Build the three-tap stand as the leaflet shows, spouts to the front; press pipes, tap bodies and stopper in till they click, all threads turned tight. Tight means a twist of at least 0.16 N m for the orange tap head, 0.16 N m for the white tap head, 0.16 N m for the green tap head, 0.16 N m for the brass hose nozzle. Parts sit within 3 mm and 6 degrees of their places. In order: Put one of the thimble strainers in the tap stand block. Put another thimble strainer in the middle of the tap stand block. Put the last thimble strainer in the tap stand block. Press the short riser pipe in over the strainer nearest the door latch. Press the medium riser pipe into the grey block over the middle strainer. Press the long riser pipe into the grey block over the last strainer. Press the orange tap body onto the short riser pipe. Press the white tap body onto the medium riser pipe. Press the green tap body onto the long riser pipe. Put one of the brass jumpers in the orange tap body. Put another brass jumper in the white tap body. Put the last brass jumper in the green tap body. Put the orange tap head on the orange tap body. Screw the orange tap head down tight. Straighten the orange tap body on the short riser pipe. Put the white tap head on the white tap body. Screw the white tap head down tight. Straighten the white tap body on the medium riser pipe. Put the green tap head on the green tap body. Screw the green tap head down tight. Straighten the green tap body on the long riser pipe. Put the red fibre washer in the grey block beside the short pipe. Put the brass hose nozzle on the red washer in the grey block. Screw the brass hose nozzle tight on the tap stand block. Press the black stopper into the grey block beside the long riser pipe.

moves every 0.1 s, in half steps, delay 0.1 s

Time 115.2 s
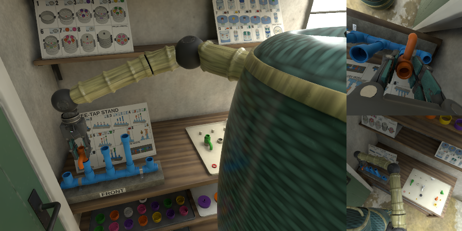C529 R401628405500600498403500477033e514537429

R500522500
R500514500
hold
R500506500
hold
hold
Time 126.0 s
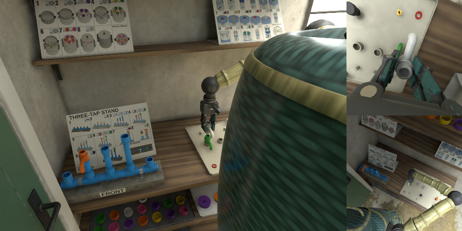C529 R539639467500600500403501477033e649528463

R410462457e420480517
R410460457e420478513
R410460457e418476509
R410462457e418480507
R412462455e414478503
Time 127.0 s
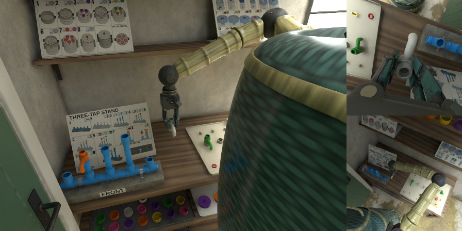C529 R491617443501600500403501477033e603516467

R410462457e416484485
R412462457e418486483
R412462457e418486479
R410462457e418486475
R410464455e416488471
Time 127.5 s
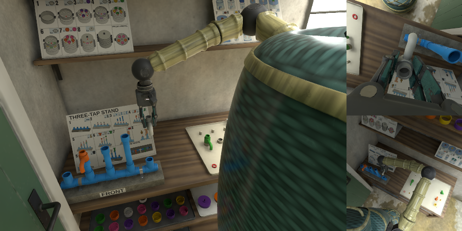C529 R464606430501600500403501477033e575511461

R410468455e416492469
R408474455e414498467
R406484455e414504465
R406498453e410512461
R408512455e412518459
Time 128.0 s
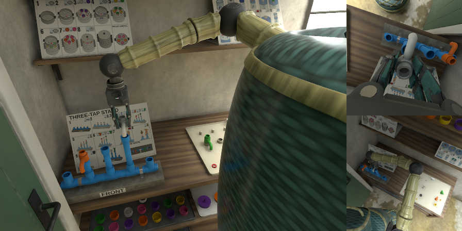C529 R441600419501600500403501477033e555511453

R416530459e418528461
R428544465e430536467
R452546478
R476538490
R492520498
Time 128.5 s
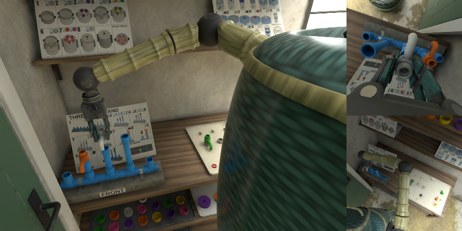C529 R423610410501600500403501477033e535518443

hold
R502500500
hold
hold
hold
R502500500
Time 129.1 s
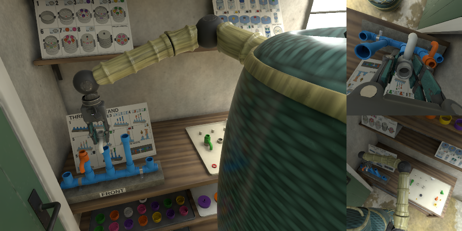C529 R422611410500600500403500477033e533519443

R502500500
hold
hold
R502514498498502500500
R502528498e500522506
R502532498
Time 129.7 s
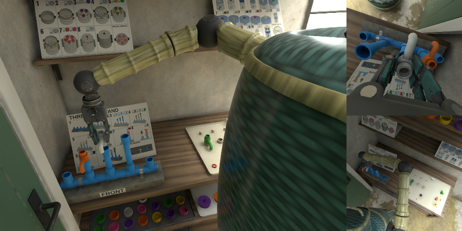C529 R423613410500600500403500478033e533522443

R500528500
R500526500
R500524498
R500514498
hold
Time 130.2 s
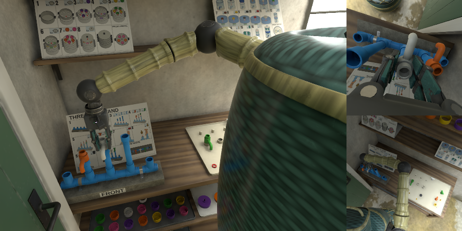C529 R423620410500600499403500478033e532524443

hold
R500510500
R500516500
R500520500e496518502
R500524500
hold
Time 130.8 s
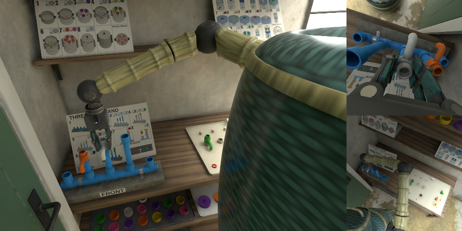C529 R423620410500600500403500478033e532525443

hold
R502516498
R502510498
R502508498
hold
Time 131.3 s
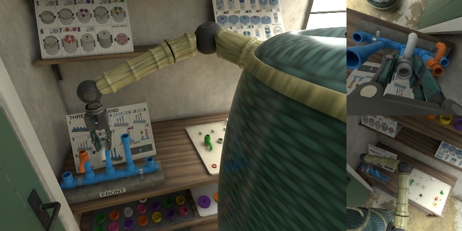C529 R423620410500600500403500478033e533525444

hold
R502508498500500500519
hold
hold
hold
hold
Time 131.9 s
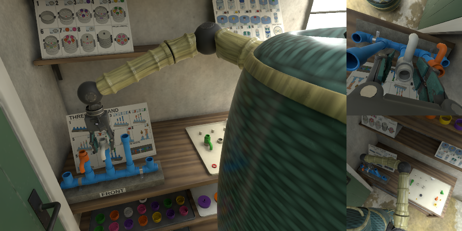C529 R423622410500600500403500478052e533525444

hold
hold
R500482500
R500462500
R500446500e508476500
R504442502e510478502
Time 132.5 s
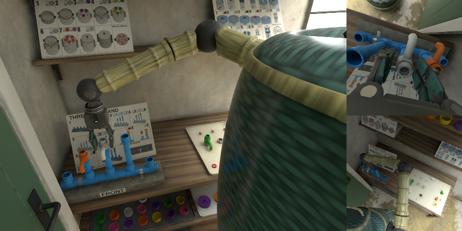C529 R423618410500600499403500478052e533523443

R526454516e530476514
R552472530e554476529
R576486543e572478539
R590494551498500498504e584482543
R594500553e590488543
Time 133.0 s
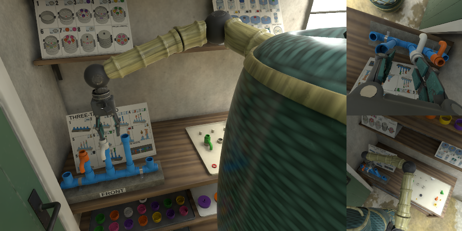C529 R436607417500600500403500478052e549515451

R592506553500500500500e592492541
R592512553e590496537
R592518551e588500533
R590524551e584506529
R588532551e584510527
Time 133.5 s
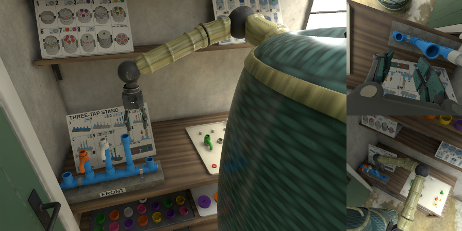C529 R458610430499600500403499478056e569514460

R588538549e584516525
R586540549e580516521
R586542549e578518517
R584542547e578520515
R584544547e580522513
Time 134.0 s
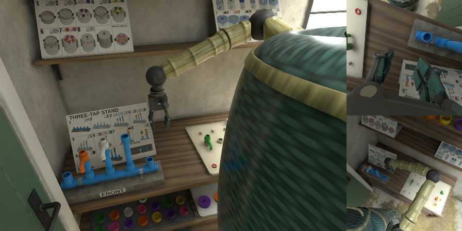C529 R484621445500600499403499478056e597519467

R584544549e578520509
R586544547e576518505
R586542549e578520503
R584540549e578522501
R584542549e576524499
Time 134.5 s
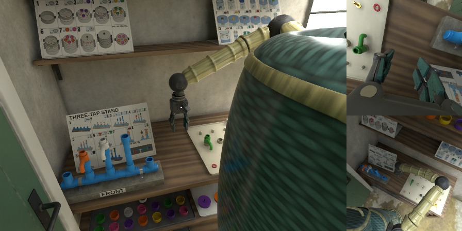C529 R508633459500600499403499478056e619525468

R584542547e574520495
R584544547e572522493
R584542547502500500500e570526491
R584542547e568524489
R576542543e558522489
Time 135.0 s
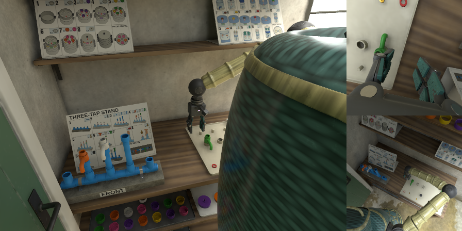C529 R531645472499600500403499478056e639531466

R566542539e546524490
R546536526e534516492
R530530516e518514496
R514516508e508508498
Re500502500
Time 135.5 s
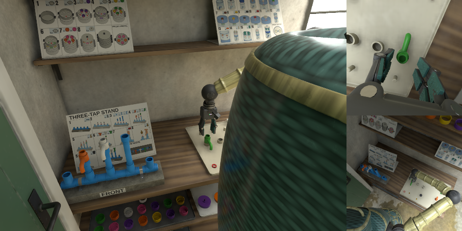C529 R544655480499600500403499478056e648536465

hold
hold
hold
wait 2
R496498498
hold
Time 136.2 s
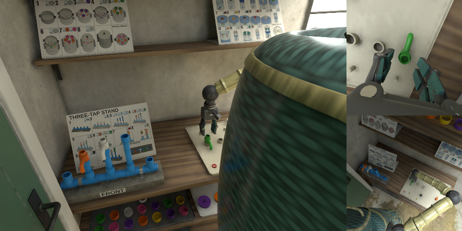C529 R544655480500600500403500478056e647536465

hold
R500500500
hold
R500510498
R500528498500498500500
R500542498
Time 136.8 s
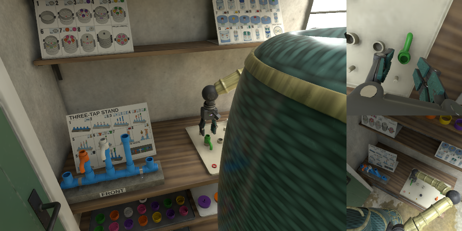C529 R544655480500600500403500478056e647536465

R500546498e490528506
R500544498e488528506
R500540500e490522504
R500528500e492516504
R500512498e496506502
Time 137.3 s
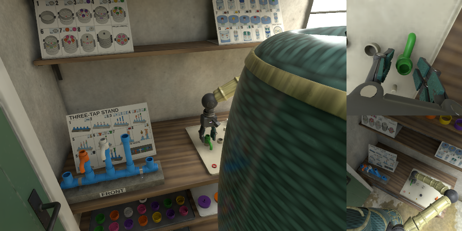C529 R544667480500600500403500477056e644542466

Re500500500
hold
R500496500500500500460
R500498500500500500460
R498500500500500500460
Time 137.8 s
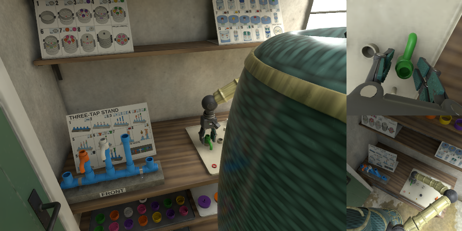C529 R544668480500600500403500477042e644543466

R498500500500500498466
hold
hold
hold
hold
R500474498
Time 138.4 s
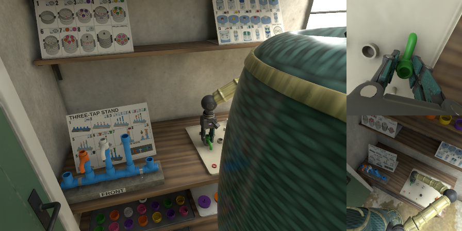C529 R544669480500600500403500477033e643543467

R496446496
R478434484e504468496
R456438472e486474502
R438444461e462474508
R426446455500500500500e448468510
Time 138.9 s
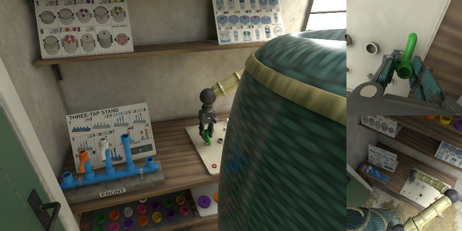C529 R540656476500600500403500477033e643537466

R422452449e442472509
R422448451e438476509
R422450451e436476507
R422452449e436476505
R424452449e432474501
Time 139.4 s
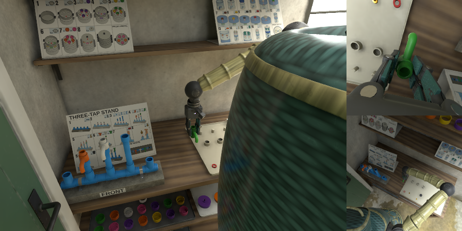C529 R517641462500600500403500477033e623528469

R422448451e430470499
R422450449e430476499
R424450449e432478497
R424450451e430476493
R422450451e430476491
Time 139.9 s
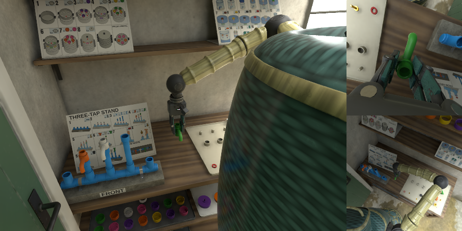C529 R499629450500600500403500477033e607522468

R422450451e426474487
R422450449e426474485
R424450449e428478483
R424450451e428478481
R424452451e430480479
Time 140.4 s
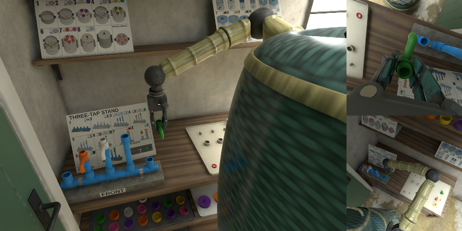C529 R478615436500600500403501477033e587515465

R424450451e428478475
R422452449e428480473
R422454449e424482469
R424460451e428486469
R430470455e434492471
